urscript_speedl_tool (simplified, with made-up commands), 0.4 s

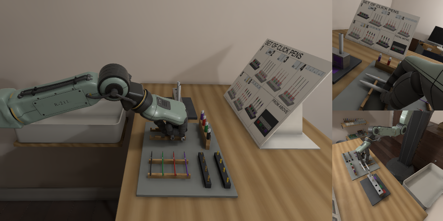R 31 375 625, 12 93 34, 99 -14 3, 0, tips 20 43 149, 22 68 151, 8 51 86, -13 48 76. Camera 1225, 1 43 90, 100 -3 0

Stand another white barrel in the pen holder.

speedl(in_tool([0.026, 0.011, -0.072, 0.00, 0.00, 0.00]), a=5)
rq_move(255)
set_thumb([0.000, -0.006, 0.002])
set_index([0.000, 0.004, 0.003])
set_middle([0.000, 0.003, -0.008])
set_ring([0.000, 0.003, -0.008])
